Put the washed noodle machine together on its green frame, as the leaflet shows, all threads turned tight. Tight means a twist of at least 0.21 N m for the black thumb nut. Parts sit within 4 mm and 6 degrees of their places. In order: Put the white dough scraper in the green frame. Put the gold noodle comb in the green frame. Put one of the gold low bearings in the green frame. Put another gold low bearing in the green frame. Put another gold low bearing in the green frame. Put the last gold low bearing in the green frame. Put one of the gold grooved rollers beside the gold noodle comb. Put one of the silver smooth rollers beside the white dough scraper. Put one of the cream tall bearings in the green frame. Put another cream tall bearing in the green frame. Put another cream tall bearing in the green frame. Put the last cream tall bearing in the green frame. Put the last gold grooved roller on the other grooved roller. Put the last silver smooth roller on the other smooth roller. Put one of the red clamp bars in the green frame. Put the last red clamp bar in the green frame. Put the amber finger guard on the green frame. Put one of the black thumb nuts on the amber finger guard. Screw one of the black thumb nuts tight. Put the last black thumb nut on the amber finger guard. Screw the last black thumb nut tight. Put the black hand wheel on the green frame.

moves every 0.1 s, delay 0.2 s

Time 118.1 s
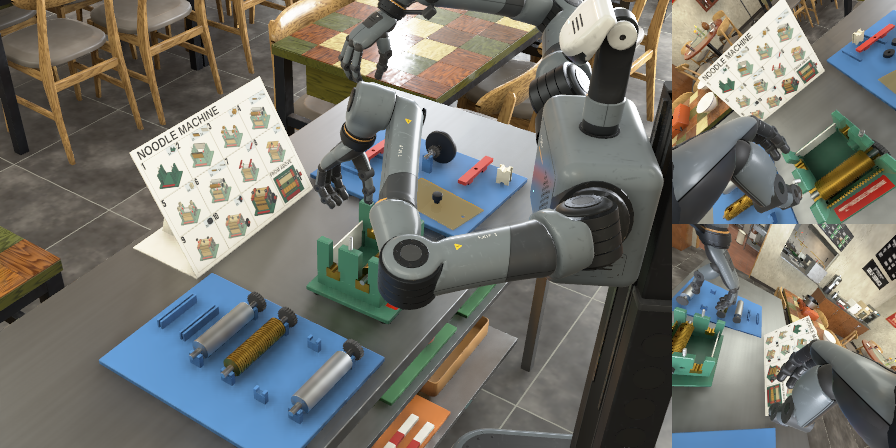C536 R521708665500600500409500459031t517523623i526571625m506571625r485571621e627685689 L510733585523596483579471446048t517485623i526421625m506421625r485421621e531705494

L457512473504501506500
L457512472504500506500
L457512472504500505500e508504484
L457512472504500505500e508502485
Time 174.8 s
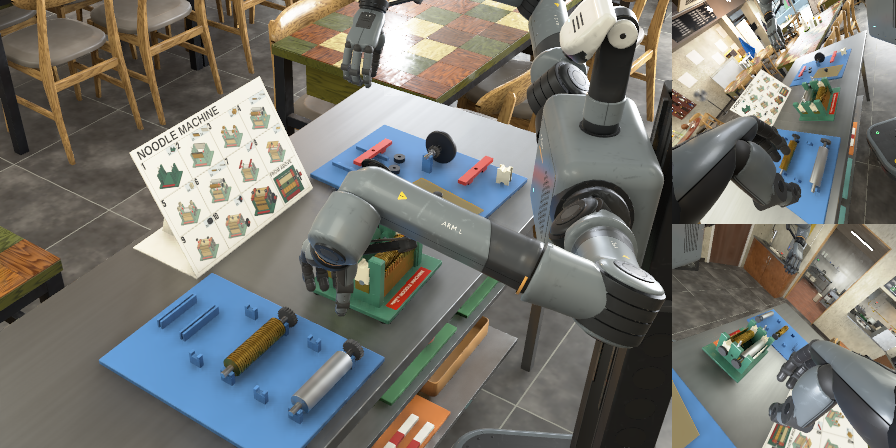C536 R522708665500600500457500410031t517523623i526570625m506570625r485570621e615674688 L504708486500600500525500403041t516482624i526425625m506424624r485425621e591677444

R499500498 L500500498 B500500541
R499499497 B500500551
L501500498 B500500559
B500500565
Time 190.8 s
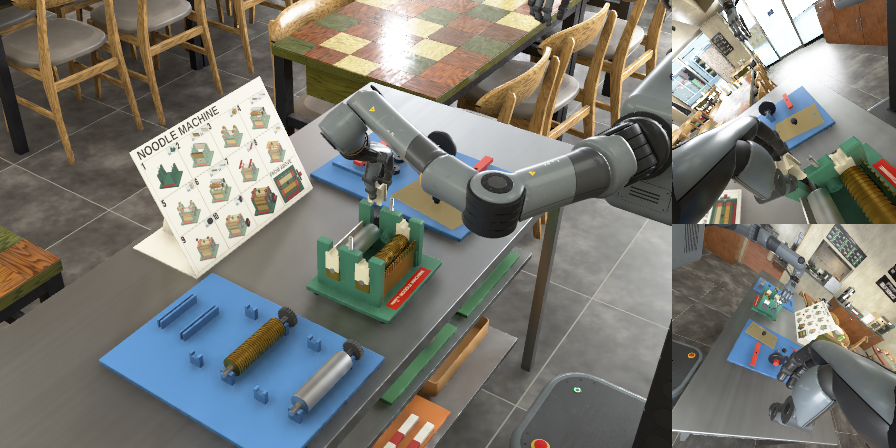C536 R638708746500600500417500444031t517523623i526570625m506570625r485570621e731674719 L525750618503600501447503415019t517471624i525437625m506436625r486441621e569703535

L500511501501500500500
L500514501503500498500
L501517500505500497500
L501517500504500497500
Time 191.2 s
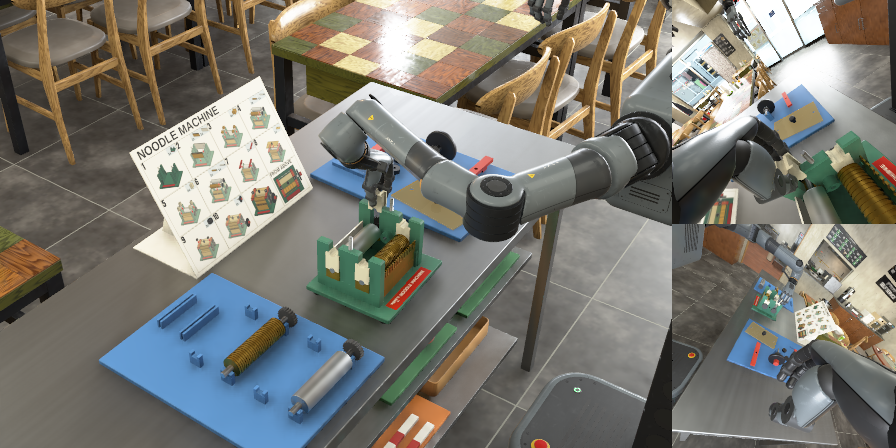C536 R638708746500600500417500444031t517523623i526570625m506570625r485570621e731674719 L526755618504600503447504415019t517471624i525437625m506436625r486441621e569704534

L501514501
L501512501501500499500r500502499
R501500501 L501511502501500500500
L501510501499500501500e500500500
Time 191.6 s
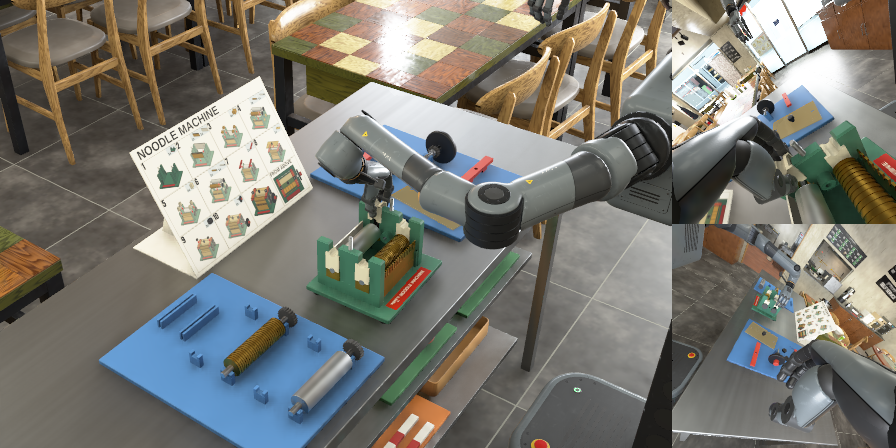C536 R638708745500600500417500444031t517523623i526570625m506570625r485570621e731674719 L526761618507599507447510416019t517472624i525437625m506436625r486440621e569708534

L501510501497500502500e499497501
L500509501496500502500e499499502
L500507500496500502500
L500505499
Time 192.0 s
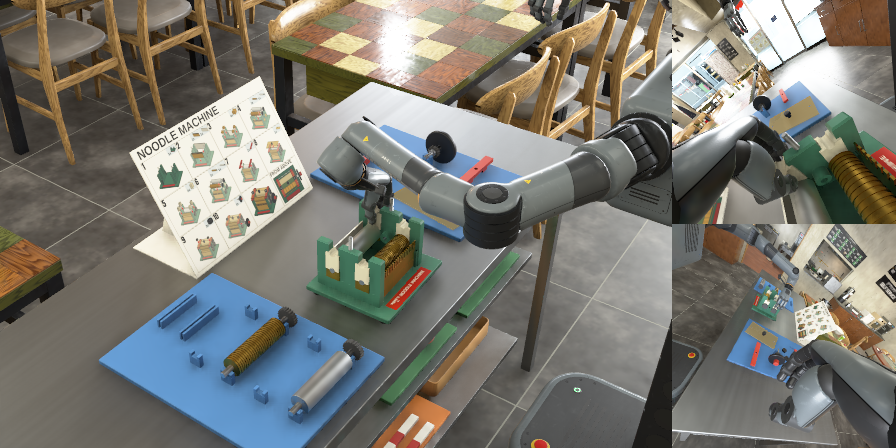C536 R638708746500600500417500444031t517523623i526570625m506570625r485570621e731674719 L526766618505600505447507416019t517472624i525437625m506436625r486440621e569708535

R499501500
hold
hold
L500501500
L501499500500500500500t502490497i500504498m500502499r500501500
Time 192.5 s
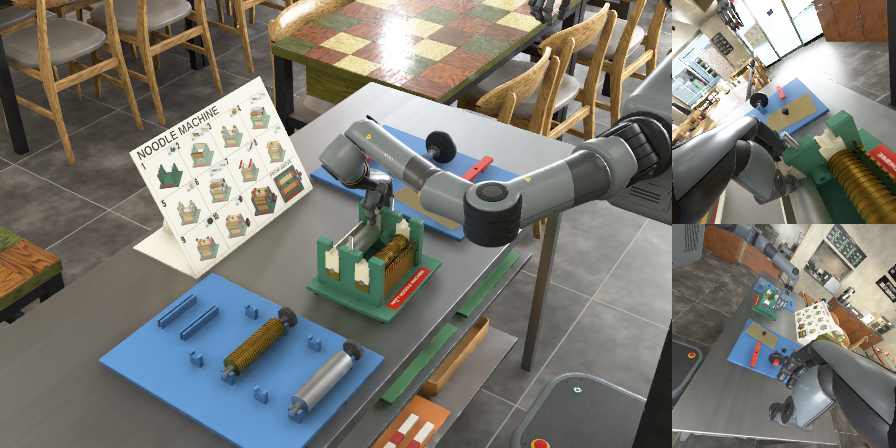C536 R639708746500600500417500444031t517523623i526570625m506570625r485570621e731674719 L526766618503600502447504416018t517472624i525437625m506437625r486440621e568708535

L501498500t501497500i500501500m500501500
Lt500501500i500499500m500499500r500499500
Li500499500m500499500r500499500
L500499500t500501500i500498500m500498500r500498500
Lt500501500i500497500m500497500r500497500
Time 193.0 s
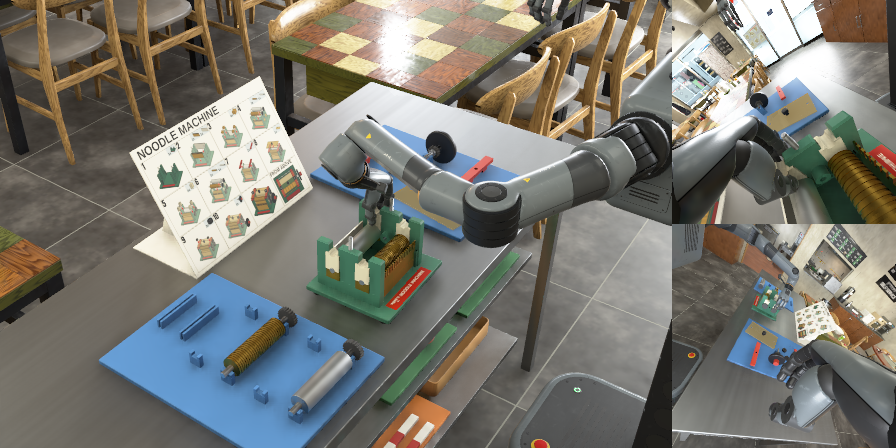C536 R638708746500600500417500444031t517523623i526570625m506570625r485570621e731674719 L526766618503600502446504416021t517474624i525437625m506436625r486440621e569708535

Lt500505499i501494500m500494500r499493500
Lt500504499r499491500
Lt500502500
hold
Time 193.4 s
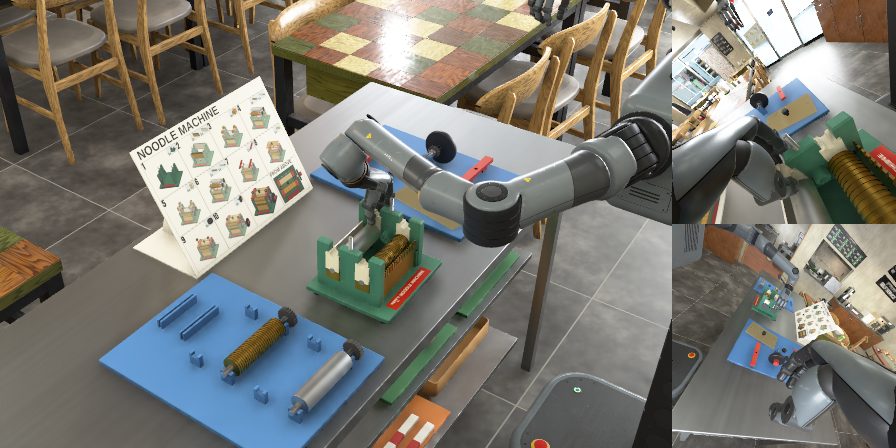C536 R638708746500600500417500444031t517523623i526570625m506570625r485570621e731674719 L526766618503600502447504416026t517476624i525433625m506433625r486436621e569708535

Lt500499500
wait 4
L500498500
L500489500
L500478500
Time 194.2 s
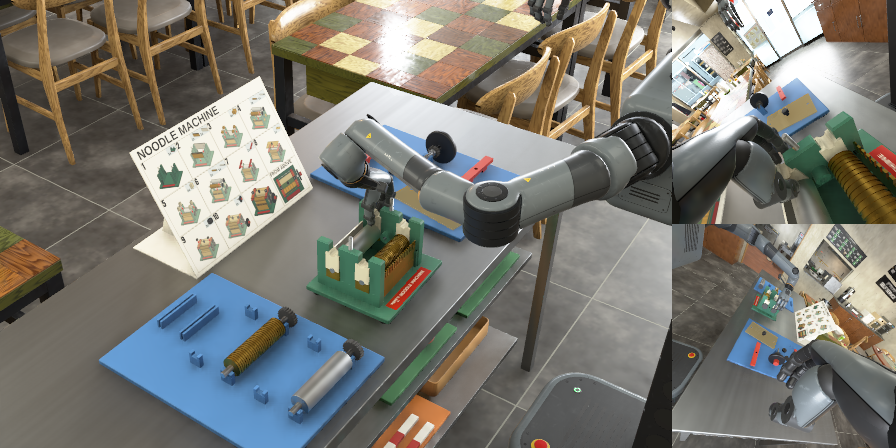C536 R638708746500600500417500444031t517523623i526570625m506570625r485570621e731674719 L526765618503600502447504416031t517477623i526430624m506429625r485429621e569708535

L501473500
L501471500
L500464500
L499456500
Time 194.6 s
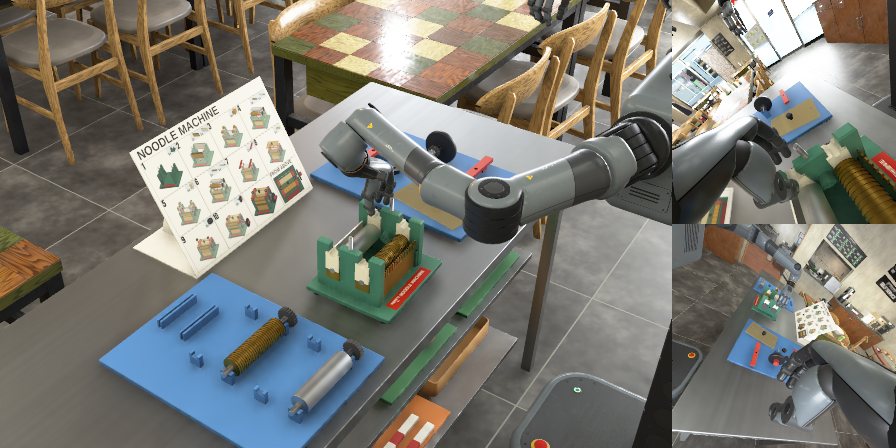C536 R638708746500600500417500444031t517523623i526570625m506570625r485570621e731674719 L526758618503600502447504416031t517477623i526430624m506429625r485429621e569705534

L497452497500498500500
L493455491500495500500
L486472481500489500500e506484491
R500499499 L479491471499484500500t500503500i500497500m500497500r500497500e510484486
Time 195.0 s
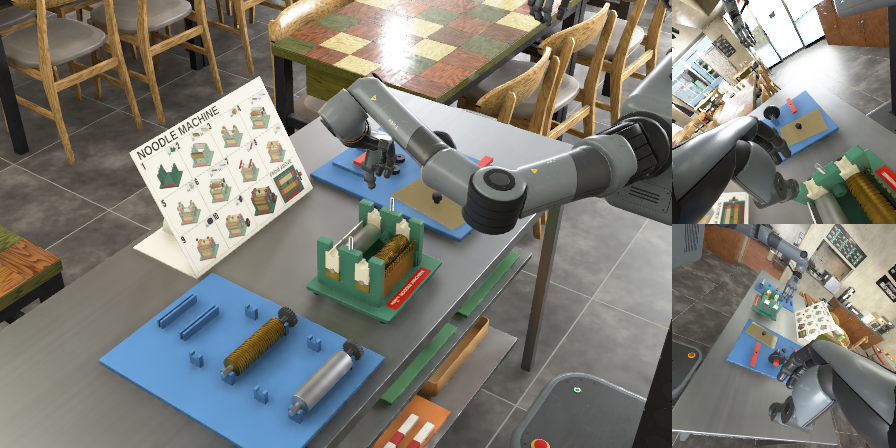C536 R638708746500600500417500444031t517523623i526570625m506570625r485570621e731674719 L525739617503600502448503415031t517477623i526430624m506429625r485429621e569700534

L476502467499482500500t500508500i501491500m500491500r499491500
L476506467500482500500t500509500i501491500r499491500
L476507467500482501500
L476507467499483501500
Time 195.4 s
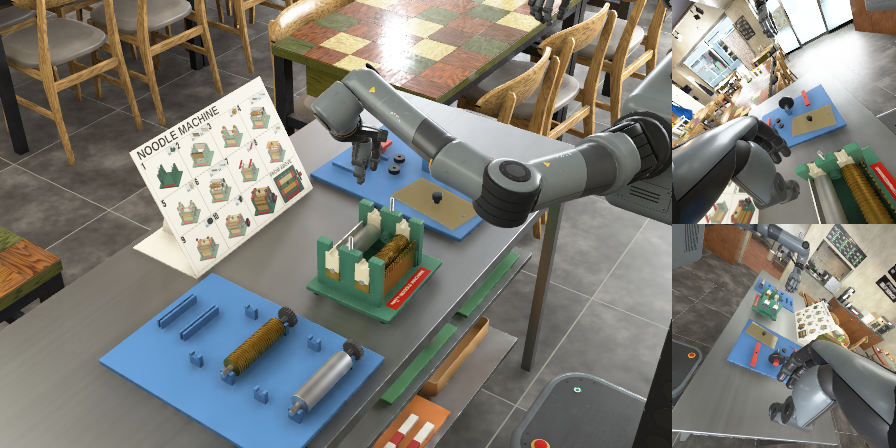C536 R638708745500600500417500444031t517523623i526570625m506570625r485570621e731674719 L517732606502600502467503406037t517480623i526427625m506426625r485426621e573693529

L477506468499483500500
L477506468500482500500
L476507467500482501500
L476507467499482501500
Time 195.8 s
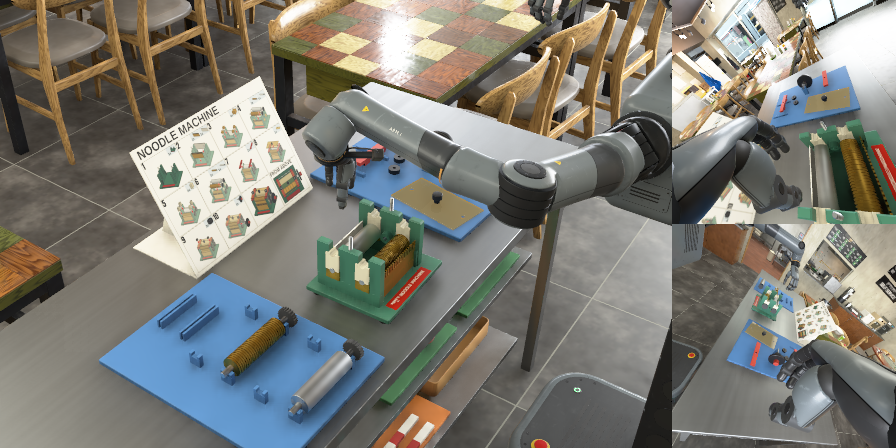C536 R638708746500600500417500444031t517523623i526570625m506570625r485570621e731674719 L506735592502600502494502400050t516486623i527420625m506420625r484420621e578690524

L476507468499482501500
L476507468499482501500
L476507468499482500500
L476506467499482500500
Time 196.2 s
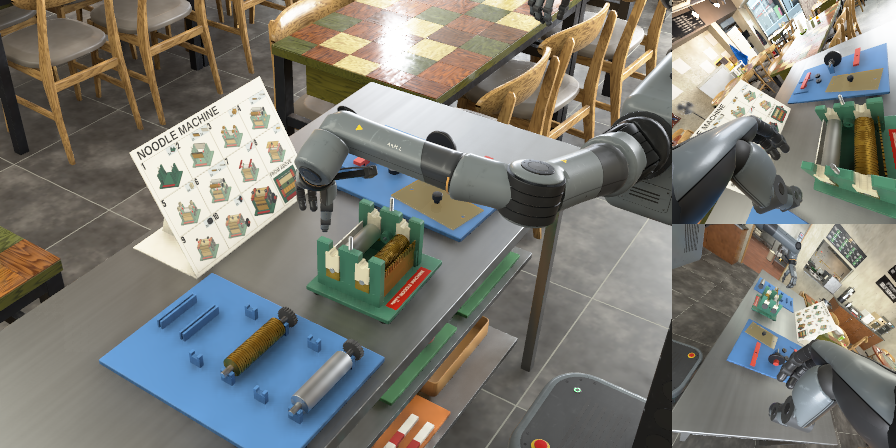C536 R638708745500600500417500444031t517523623i526570625m506570625r485570621e731674719 L496739577500600502521502402050t516487623i527420625m506420625r484420621e580688521

L477506468499482500500
L476507468499482501500
L476508468499483501500
L476507467499483500500
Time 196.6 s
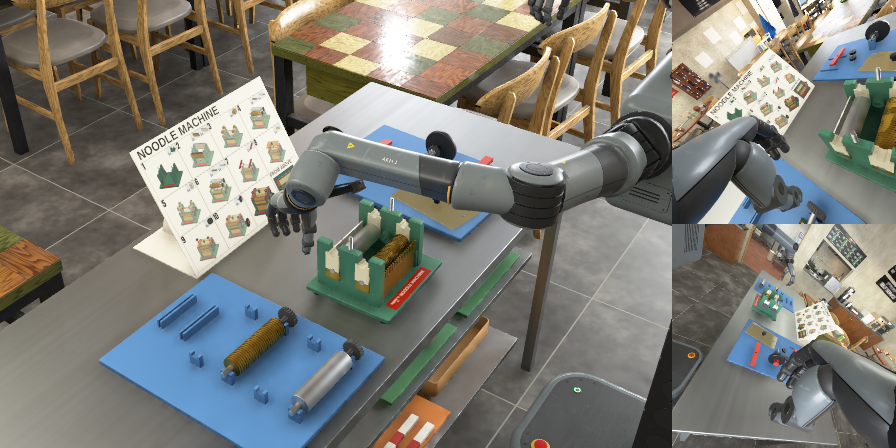C536 R638708745500600500417500444031t517523623i526570625m506570625r485570621e731674719 L485741563501600501547501412050t516487623i527420625m506420625r484420621e580689521

L476508468499482500500e493506507
L477512469499482501500
L479523472499484501500
R500500500 L483534477499488501500
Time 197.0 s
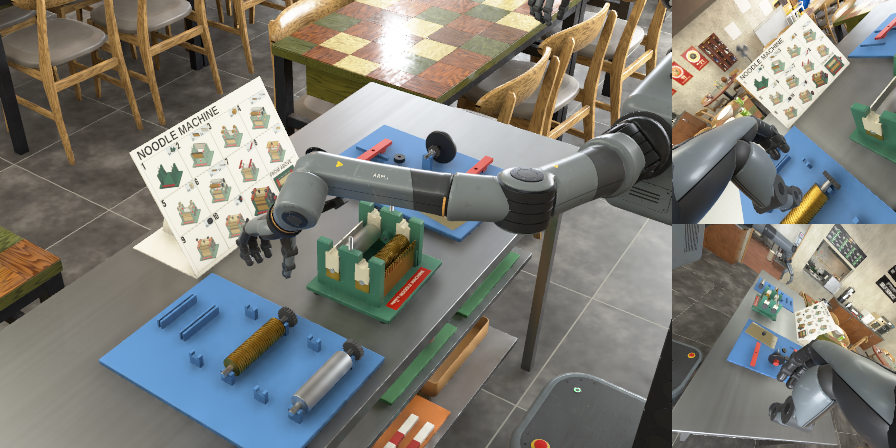C536 R638708745500600500417500444031t517523623i526570625m506570625r485570621e731674718 L474745548501600500569500428050t516487623i527420625m506420625r484420621e577693524

L490538487500493501500
L496536495500497500500
L499529499
L500522500
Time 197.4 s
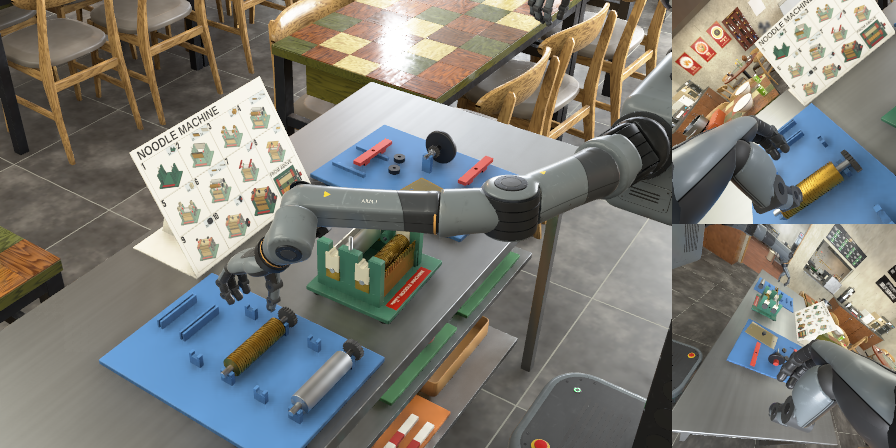C536 R638708745500600500417500444031t517523623i526570625m506570625r485570621e731674719 L467758539500600500581500442050t516487623i527420625m506420625r484420621e574700527

L500512501
hold
hold
hold
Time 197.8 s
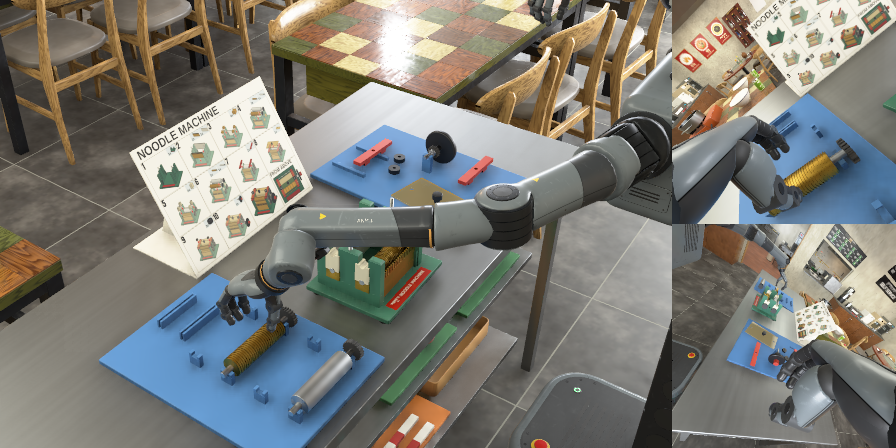C536 R638708746500600500417500444031t517523623i526570625m506570625r485570621e731674719 L467768539500600500582500443050t516487623i527420625m506420625r484420621e572705529

L501511500
L501523500500501501500
L501528500
L500527500
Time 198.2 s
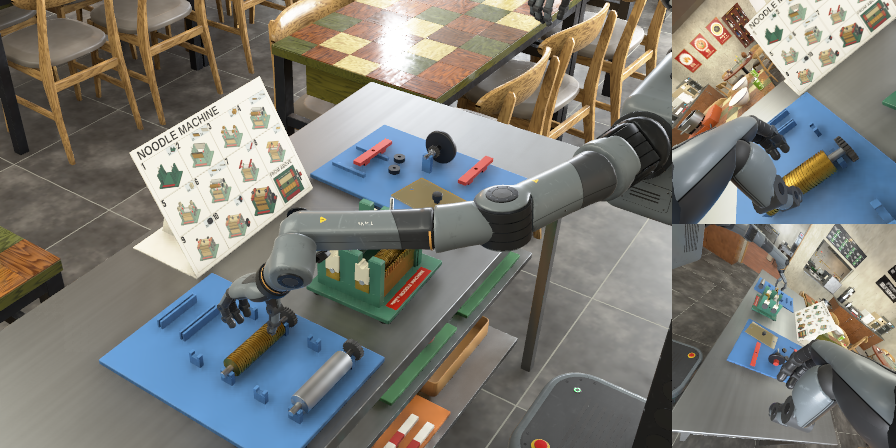C536 R638708746500600500417500444031t517523623i526570625m506570625r485570621e731674719 L467771539500600500582500442050t516487623i527420625m506420625r484420621e572706529

L500523500
L500517500
L500509500
hold
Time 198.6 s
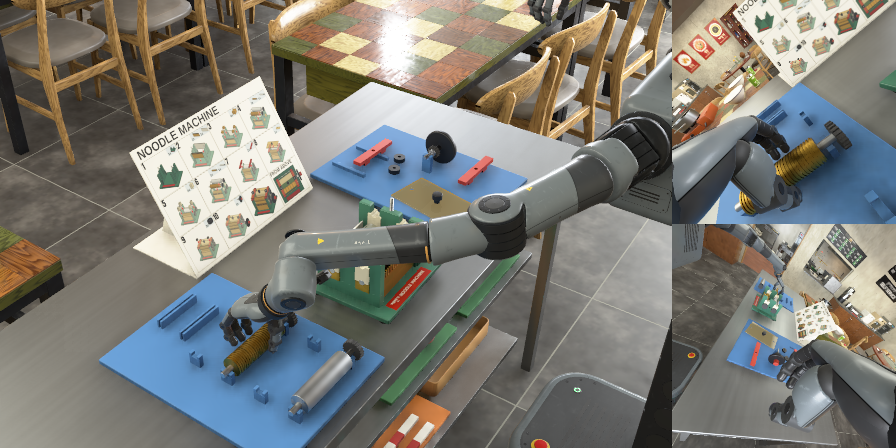C536 R638708745500600500417500444031t517523623i526570625m506570625r485570621e731674719 L467783539500600500581500442050t516487623i527420625m506420625r484420621e571712532

hold
Lt500496500i500503500m500503500r500503500
Lt500491500i499508500m500509500r501508500
Lt500487500i499512500m500513500r501512500
Lt500496500i500505500m500505500r501506500
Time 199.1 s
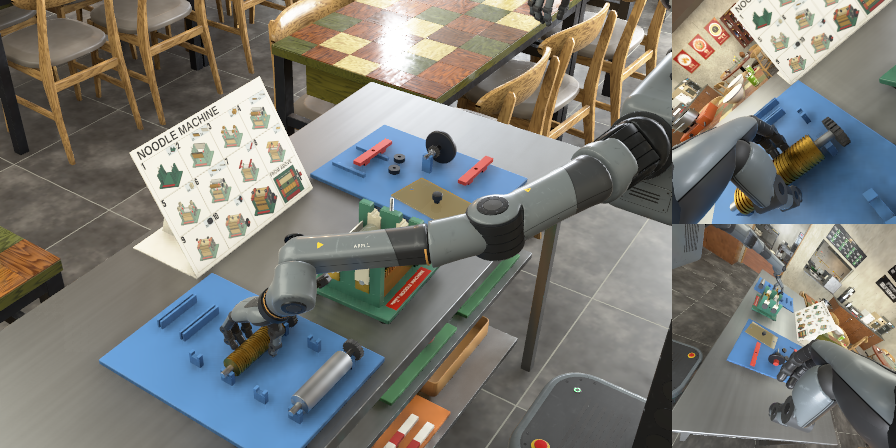C536 R638708745500600500417500444031t517523623i526570625m506570625r485570621e731674719 L467784539500600500581500442049t517486623i526421625m506421625r484420621e571713533

Lt501492499i500503500m500501499
Lt502480495i499508498m500503498r500503499
Lt503469491i499514496m500507497r500505499
Lt503471491i499515496m500508497
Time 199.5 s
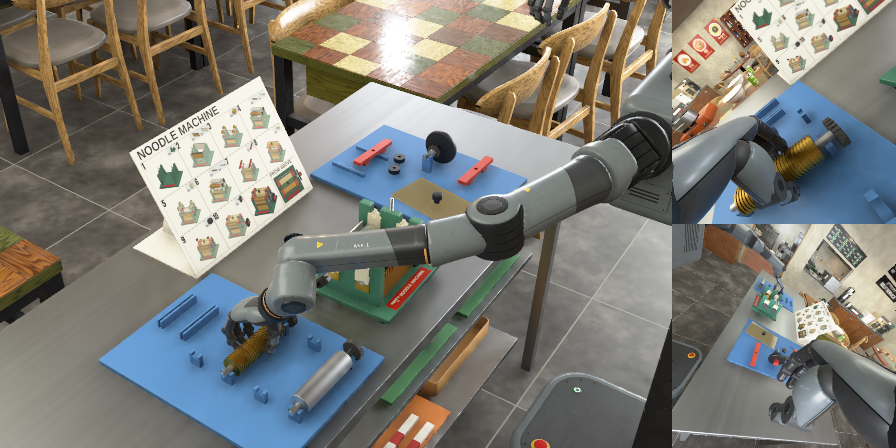C536 R638708746500600500417500444031t517523623i526570625m506570625r485570621e731674719 L467784539500600500581500442035t516480624i526428625m506428625r485428621e571713533

L500497500t503469490i499517495m500511496
L500490500m500511497
L500480500e502486493
L500469500m500510497
L501458500
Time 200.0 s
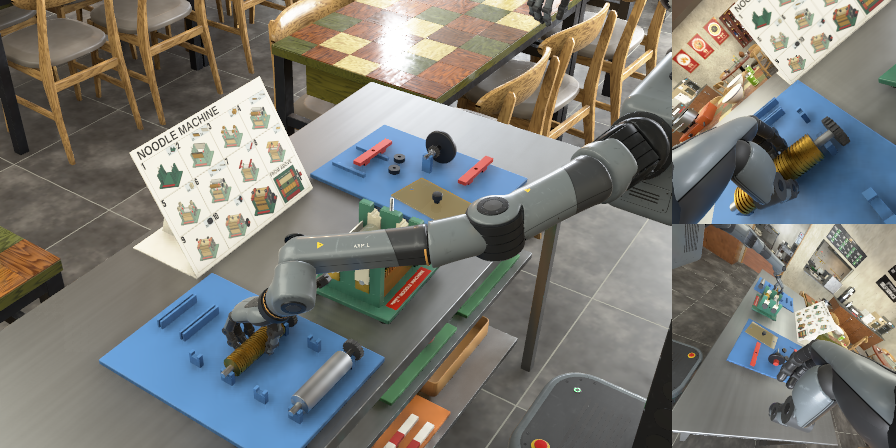C536 R638708745500600500417500444031t517523623i526570625m506570625r485570621e731674719 L467783539500600500581500442033t516478623i526429624m506428624r485428621e571713532

L501450501
L501445501
L502444501
L504445503
